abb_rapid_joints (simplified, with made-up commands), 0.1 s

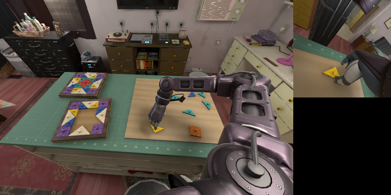R joints 75 69 -95 109 117 -72 -92, 335 -220 915, 0 0 -100, -53 85 0, 25, tips 12 14 105, 13 66 105, 5 36 62, -8 34 55, -18 33 50. Torso joints 696. Base. Head -28 48. Camera 111 -41 1417, 60 -31 -74, -47 -88 -1
MoveAbsJ [75.0,68.9,-95.2,109.4,117.0,-71.5,-91.7], v10, fine, tool0;
g_MoveTo 24.7;
Set_thumb [12.4,13.6,104.6];
Set_index [12.6,65.5,105.4];
Set_middle [5.5,36.3,62.5];
Set_ring [-8.3,33.9,55.2];
Set_little [-18.2,32.9,49.8];
Set_torso [696.4];
Set_base [0.0,0.0,0.0];
Set_head [-28.0,47.9];

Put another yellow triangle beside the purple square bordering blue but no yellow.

MoveAbsJ [74.9,69.1,-95.2,109.6,117.0,-71.5,-91.8], v40, fine, tool0;
g_MoveTo 24.6;
Set_thumb [12.4,13.2,104.6];
Set_index [12.4,66.1,105.0];
Set_middle [5.5,36.3,62.6];
Set_ring [-8.3,34.0,54.6];
Set_little [-18.0,33.0,49.2];
Set_base [0.8,1.8,0.0];
Set_head [-27.9,47.9];
